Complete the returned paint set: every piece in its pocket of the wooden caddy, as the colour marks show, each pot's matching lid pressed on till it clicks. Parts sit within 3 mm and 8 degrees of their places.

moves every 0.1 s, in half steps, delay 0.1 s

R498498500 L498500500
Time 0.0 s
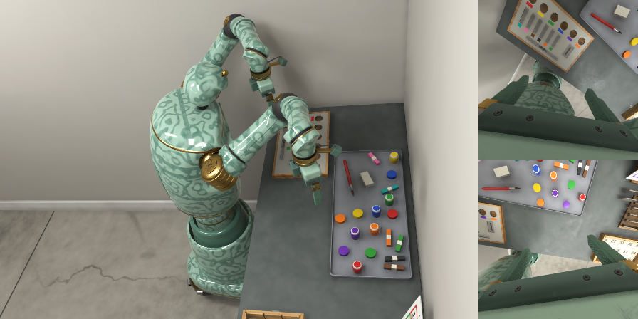C546 R490767462500600500525500403110e481743528 L462768563500600500524500403110e442725631

R498496500 L498496500
R498490500e498492500 L498490500e496490499
R496482499e494484499 L496480499e492482499
R494472499e493476497 L496472499e490474498
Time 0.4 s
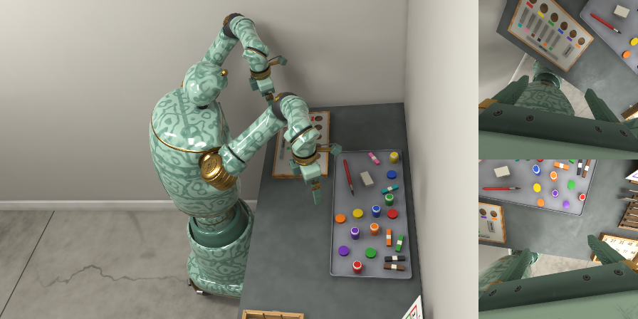C546 R490766462500600500525500403110e481742528 L462767563500600500524500403110e441724631

R496466499500500498500e491470496 L496466499500500498500e489466496
R498458500e487462495 L498458500e485458495
R498452500e485456495 L498452500e483456495
R498444500e481450494 L498446500e481452492
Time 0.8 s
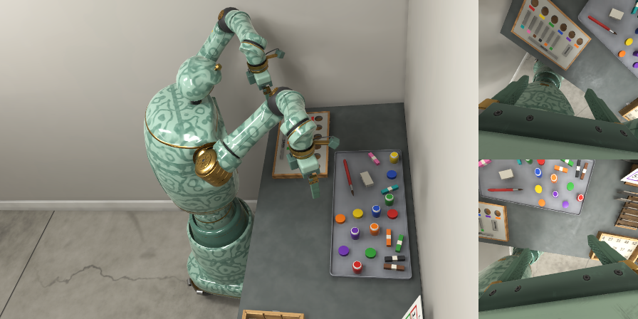C546 R489758462501600500525500403110e478736527 L462759562501600500524500403110e439717630

R498446500e483452495 L498446500e481452492
R498458500e489462496 L498458502e487458495
R500460500e489462496 L498458500e489458496
R500456500e486458497 L500456500e487456495
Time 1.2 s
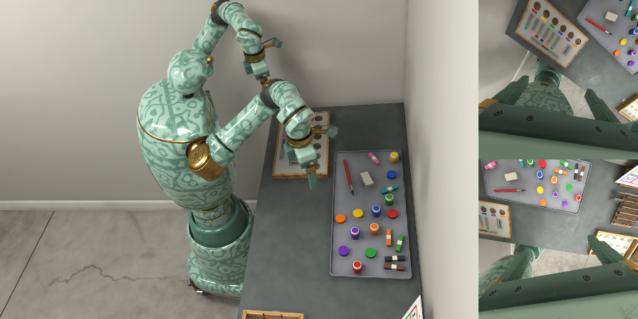C546 R489748462501600500525500403110e475726526 L461748563501600500524500403110e435707629

R498454502e486458497 L498454500e487456493
R498458502e491462496 L498460500e489460496
R500460500e491462496 L500462500e491460496
R500458500e491460496 L500458500e489458496
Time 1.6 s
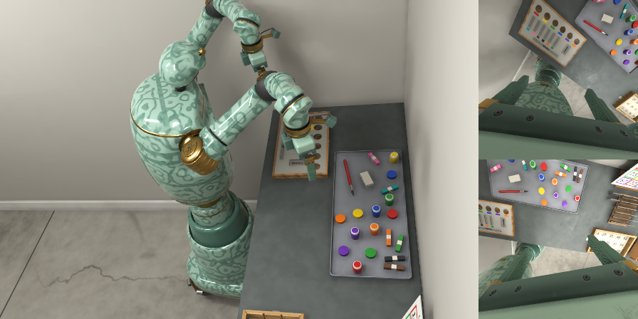C546 R489738462501600500525500403110e472717525 L461739562501600500524500403110e432698628

R500458500e491460496 L500456500e489458496
R498460500e491460496 L498458502e491458496
R498458500e491458496 L500458502e491458496
R500456500e491458496 L500458500e491458496
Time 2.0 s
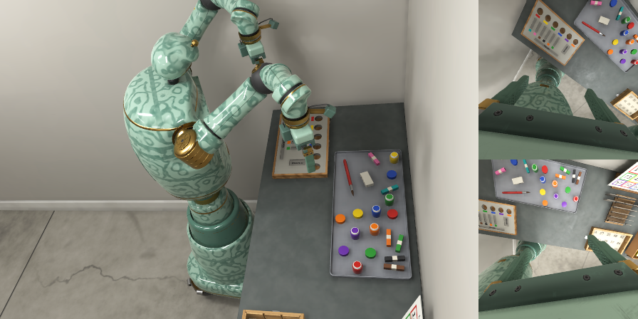C546 R489731462501600500525500403110e470709524 L461731562501600500524500403110e430690627

R500456500e491458496 L500456500e491458494
R498458500e493460497 L500456500e491458494
R498460502e493462497 L500458500e493458497
R500458502e493460497 L498458500e493458497
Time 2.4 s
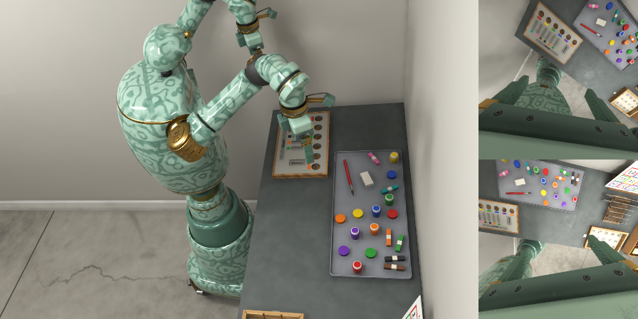C546 R489721462501600500525500403110e468700524 L462721562501600500524500403110e428681626

R502454500e493456497 L500456502e493458497
R500458500e493458497 L500458502e494458497
R498456500e493458497 L500456500e493456495
R500456502e494458497 L500456500e493458495
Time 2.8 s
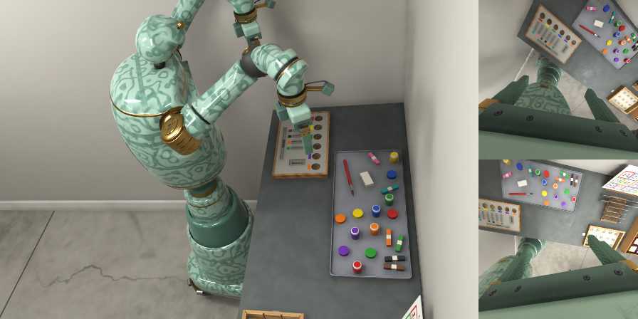C546 R489713462501600500525500403110e467691523 L462714563501600500524500403110e427672625

R500458500e494460497 L500458500e494460497
R500460500e494460497 L500460500e496460497
R500460500e496460497 L500460500e496458497
R500456500e496458497 L498456500e494456497
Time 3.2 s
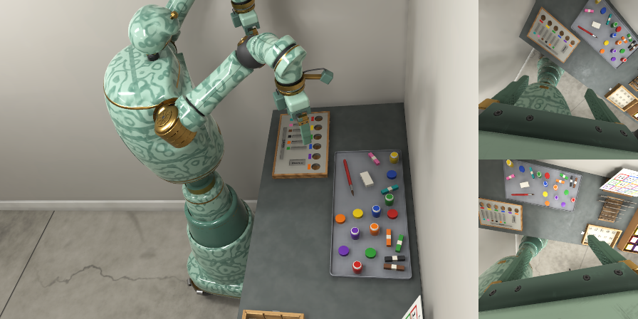C546 R490703462501600500525500403110e465683522 L462704563501600500524500403110e425663624

R498456500500500502500e496458497 L498456500e494456497
R498460500e496460497 L500460500e496458497
R500464502e498464500 L500464500500500502500e500462500
R502472502e500470500 L500472500e502466500
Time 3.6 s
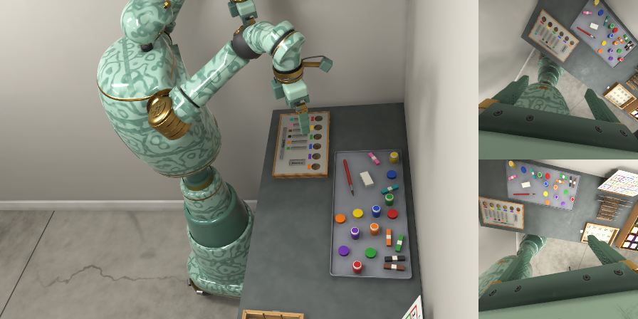C546 R490694462500600500525500403110e465674522 L462695563501600500524500403110e425654624

R500480500e500480500 L500480500e500476502
R500488500 L500488502
hold
hold
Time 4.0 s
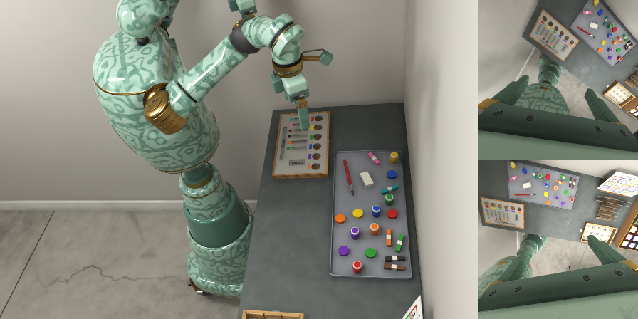C546 R490691462500600500525500403110e465670522 L462692563500600500524500403110e425649624

hold
R498498500 L498498500
R496500497
R495502495498500502500
R492506490495500503500
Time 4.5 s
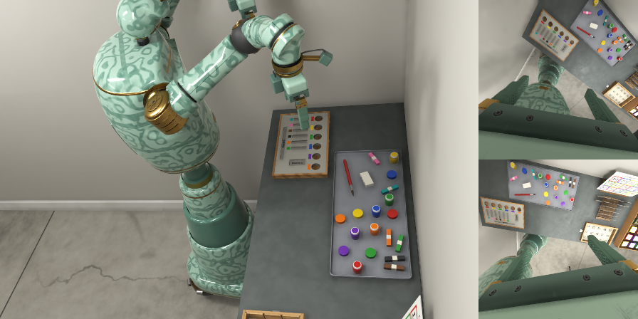C546 R490691462500600500525500403110e465670522 L462692563500600500524500403110e425649624

R489512484493500507500
R484516479490500508500
R478520474488502510500
R471522468485502514500
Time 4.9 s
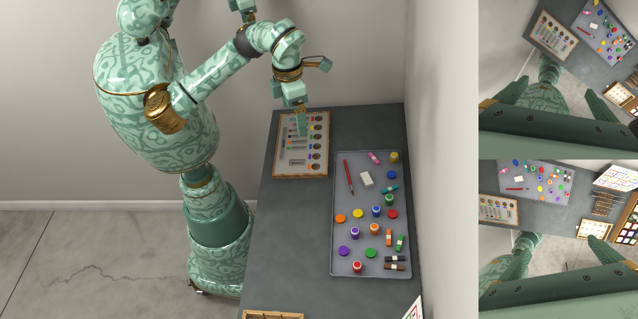C546 R487694458495600494525495403110e466673522 L462692563500600500524500403110e425649624

R466524463481500517500
R463522460478500518500
R457520457476500522500
R453516457473498523500
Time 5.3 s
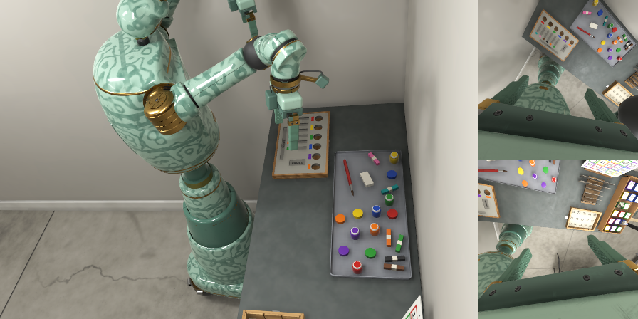C546 R480699451483596480526485405110e470683521 L462692563500600500524500403110e425649624

R449512456469496527500
R445506457466496530500
R445498459463496534500
R444486463461494535500
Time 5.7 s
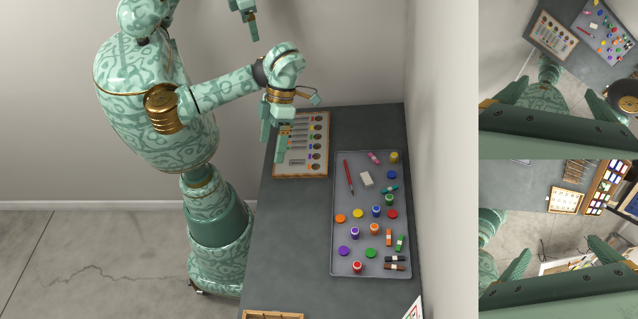C546 R469701442465584458533469411110e473699519 L462692563500600500524500403110e425649624

R445476467458492539500e494604479
R449468476456490541500e484612475
R456460486453488544500e475614473
R466450498450486548500e464612473
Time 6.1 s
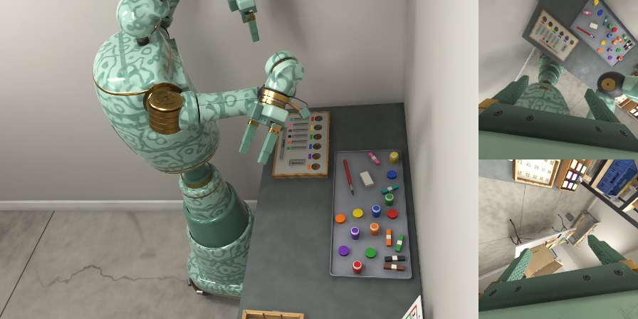C546 R460697436450559436546456423110e472721515 L462692563500600500524500403110e425649624

R476444510450484552500e455614469
R488442518449482556500e444612463
R504444521450478562500e433608455
R527448517450472570500e424604441
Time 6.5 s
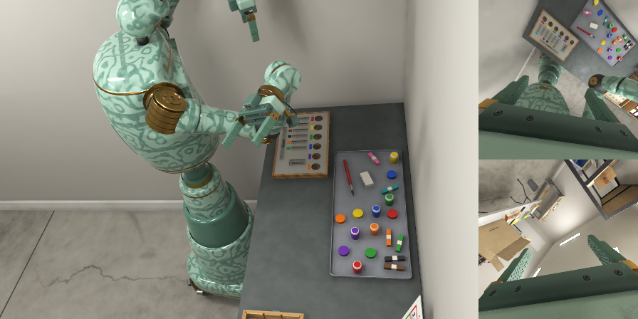C546 R455684438447505415575456451110e463744509 L462692563500600500524500403110e425649624

R553454508452470581500e415596423
R580460499452470593500e410582406
R598470496453472597500e407562397
R608482500452474595500e410542394
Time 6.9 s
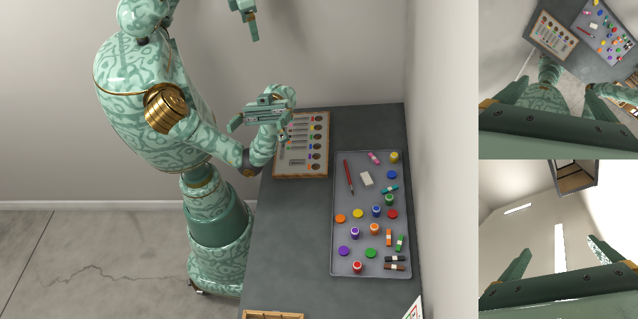C546 R466676440474457413597490476110e446764494 L462692563500600500524500403110e425649624

R608492508451476587500e414524394
R608506522446476583500e416510397
R602520540440476580500e413498400
R597542559433476577500e409488402
